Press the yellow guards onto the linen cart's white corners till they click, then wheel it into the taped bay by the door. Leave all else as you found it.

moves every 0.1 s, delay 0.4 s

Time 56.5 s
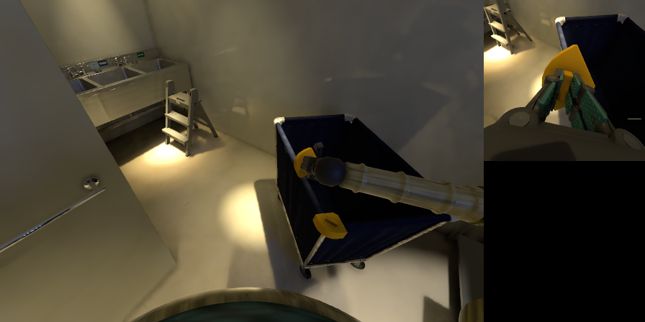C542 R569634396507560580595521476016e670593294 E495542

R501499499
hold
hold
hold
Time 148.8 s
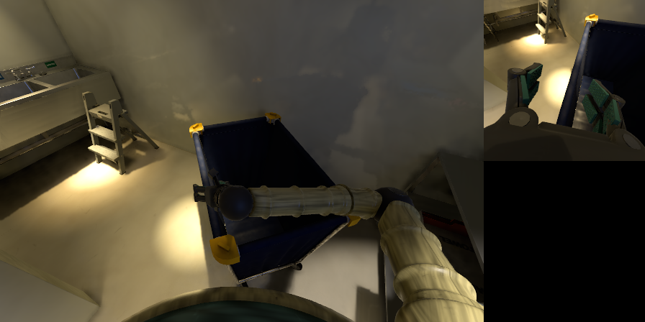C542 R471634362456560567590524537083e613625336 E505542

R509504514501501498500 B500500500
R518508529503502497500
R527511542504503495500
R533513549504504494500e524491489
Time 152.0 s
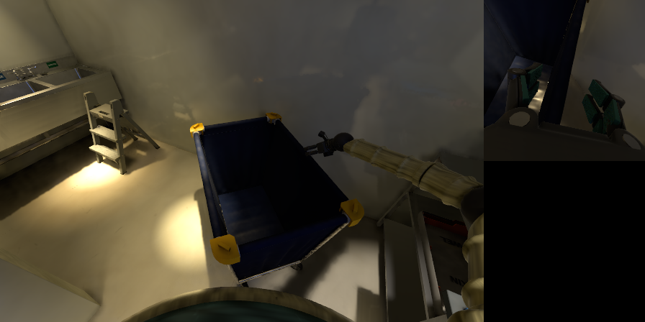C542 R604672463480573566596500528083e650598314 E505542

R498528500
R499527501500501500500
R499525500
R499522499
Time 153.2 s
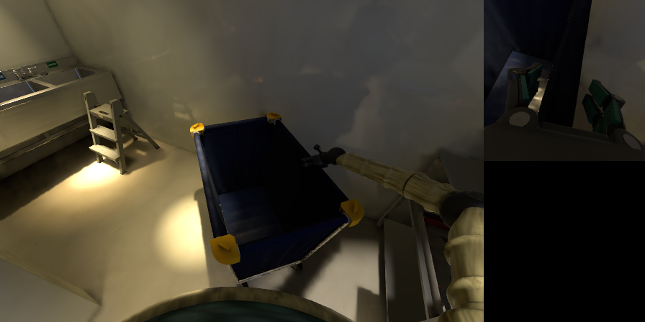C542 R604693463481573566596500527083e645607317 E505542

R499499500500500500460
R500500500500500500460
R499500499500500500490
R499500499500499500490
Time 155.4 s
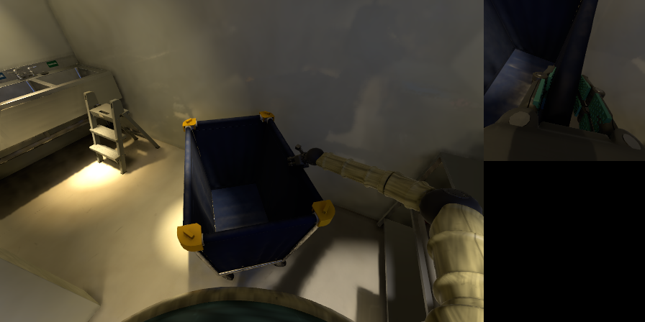C542 R578693464484572567597498525042e638611323 E505542

R463500496499488501490e488493512
R465501496499488501490e488492512
R467501497500488501490
R468501496500488501490
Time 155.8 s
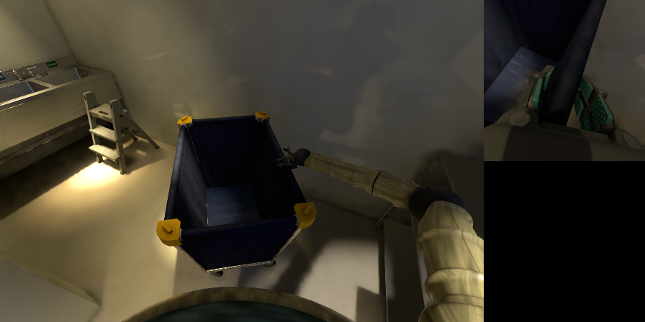C542 R559693461482573566596499528048e631615327 E505542

R467501496500487501490
R464501495500486502500
R459501492500485503500
R456501487499484502500
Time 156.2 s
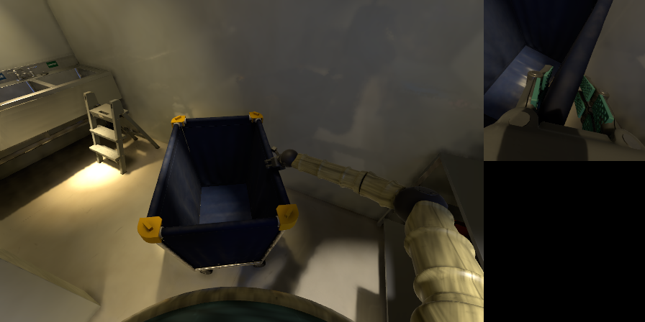C542 R543694460481574565595499530052e624617332 E505542

R456501485499484502500e490496507
R461501485
R469501487500484503500
R482501490
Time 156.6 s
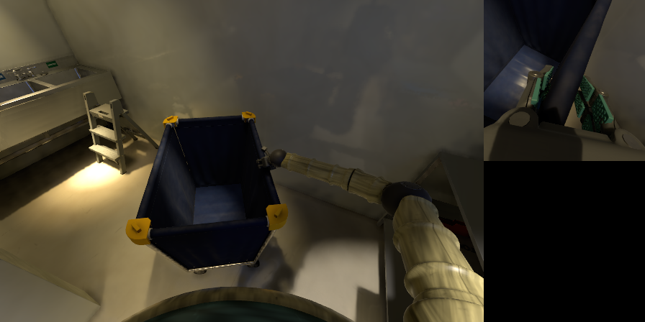C542 R532693460481573565595498531050e618617335 E505542

hold
hold
hold
hold
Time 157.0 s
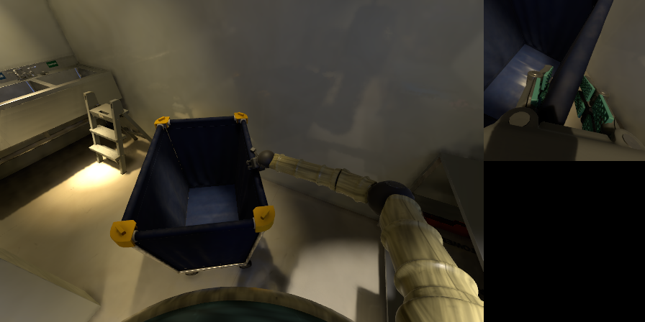C542 R517694458480574564595498532052e611620338 E505542

hold
hold
hold
hold
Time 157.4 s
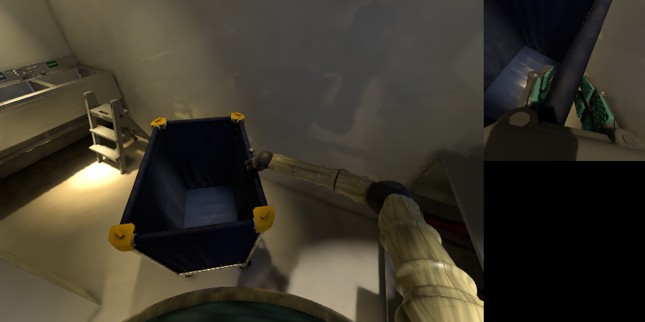C542 R516694458478573565594498534050e611620338 E505542

hold
hold
hold
hold
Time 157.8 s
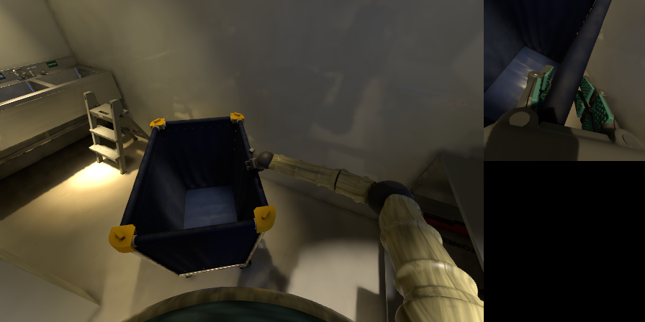C542 R516694457477573565594499534050e612620338 E505542

hold
hold
hold
hold
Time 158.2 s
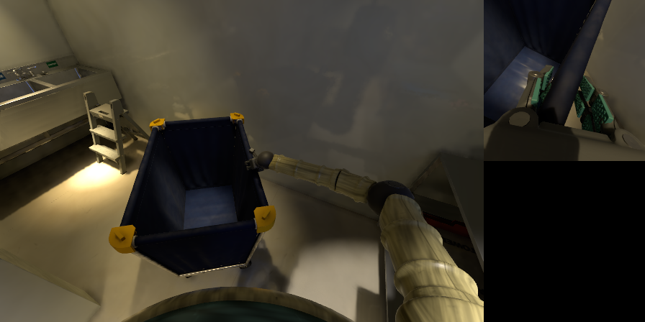C542 R516694457477573565594500534050e612620338 E505542

hold
R498500494
hold
hold
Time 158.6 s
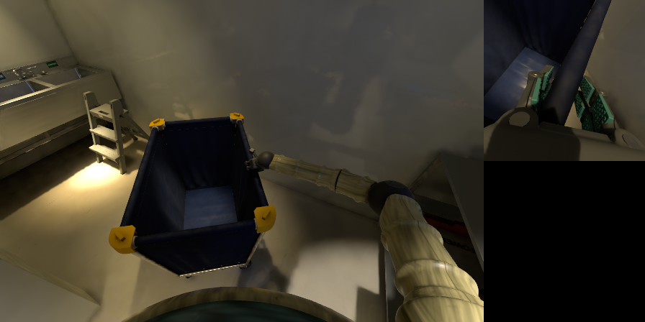C542 R516694457476573565594500534050e612620338 E505542

hold
hold
hold
hold
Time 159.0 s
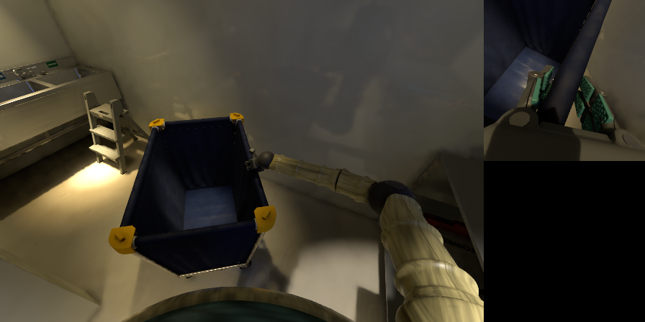C542 R516694457476573564594501535050e612619338 E505542

hold
hold
hold
hold
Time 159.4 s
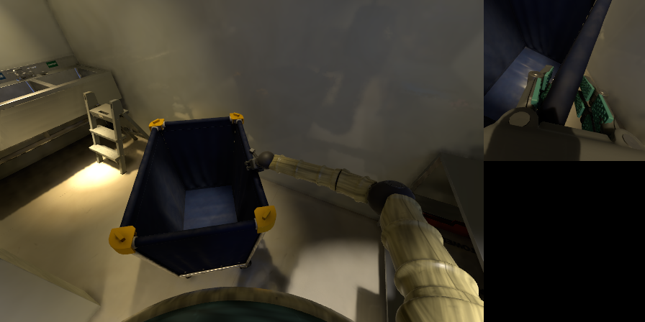C542 R516694457476573564594500535050e612619338 E505542

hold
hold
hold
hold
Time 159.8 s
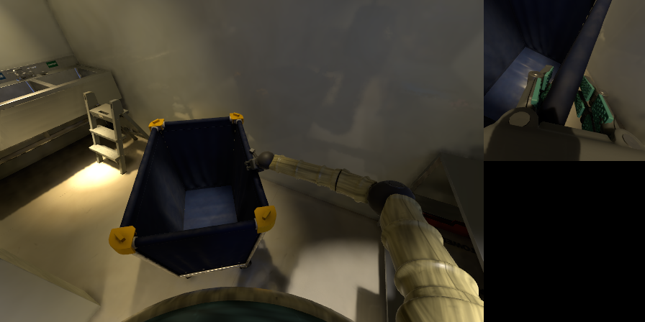C542 R516694457476573564594500535050e612619338 E505542

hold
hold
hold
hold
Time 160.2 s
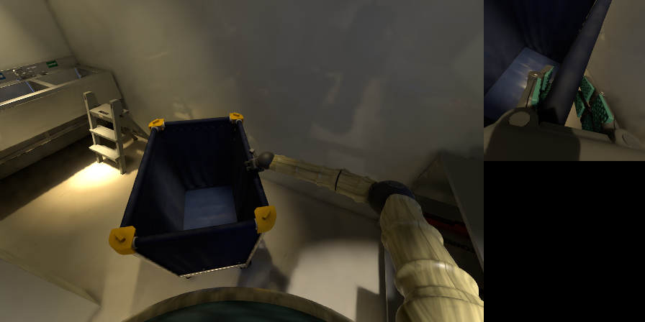C542 R516694457476573564594500535050e612619338 E505542

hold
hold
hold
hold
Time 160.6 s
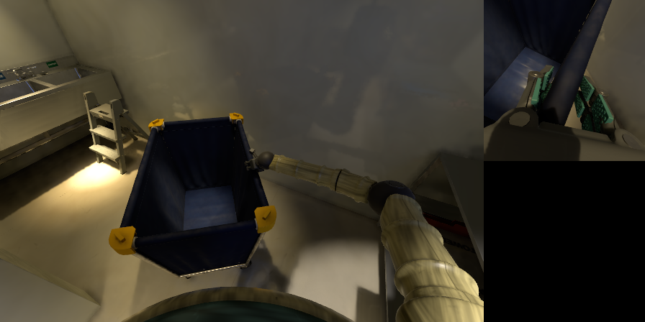C542 R516694457476573564594500535050e612619338 E505542

B504500502
B509500506
B515500510
B521500513
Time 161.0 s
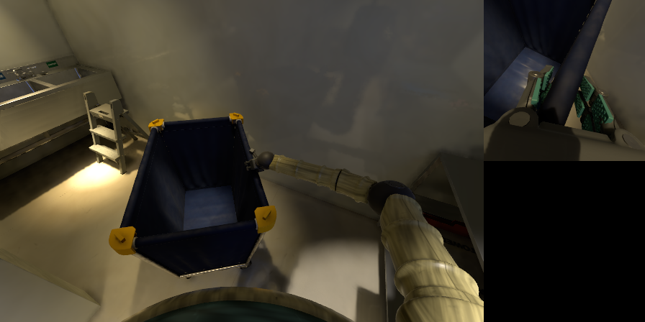C542 R516694457476572564594500535050e612619338 E505542

B526500517
B531501520
B536501523
R496499501499494499490 B541501524
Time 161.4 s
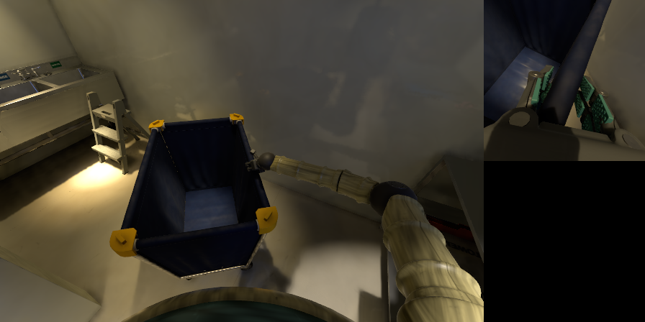C542 R517694456475573564593500536050e613620338 E505542

R499499502499496499490 B545501526
R502499502500497500490 B549501529
R502499503500498499460 B552501532
R502499503501498499490 B555502535
